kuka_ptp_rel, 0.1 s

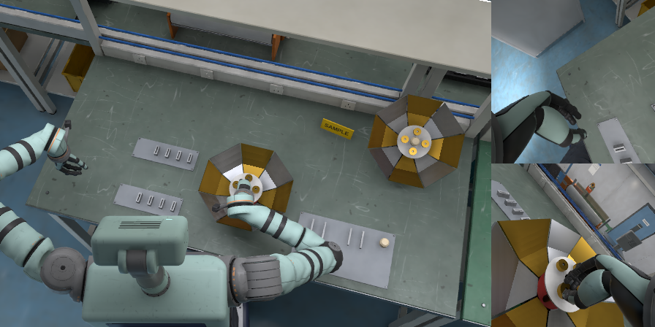R joints 19 46 -43 132 46 -111 106, 373 -190 120, 2 0 -100, 99 -17 2, 7, tips 11 31 104, 21 51 106, 5 49 104. L joints 96 80 -111 104 -97 78 -70, 429 321 217, -1 -60 -80, 15 -80 59, 16, tips 13 -25 105, 20 -54 105, 6 -54 106. Torso joints 334. Base. Camera -234 -222 1718, 41 1 -91, 0 -100 -1

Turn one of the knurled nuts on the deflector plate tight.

R: PTP_REL {A1 0.04, A2 -0.08, A3 0.23, A4 0.33, A5 0.45, A6 -0.63, A7 0.18}
R: GRIP(0.0)
R: SET_thumb({thumb_x -0.1, thumb_y -3.0, thumb_z 1.6})
R: SET_index({index_x 1.1, index_y 2.3, index_z 0.7})
L: PTP_REL {A1 -0.01, A2 0.08, A3 -0.01, A4 0.07, A5 -0.02, A6 -0.04, A7 0.00}
L: GRIP(16.7)
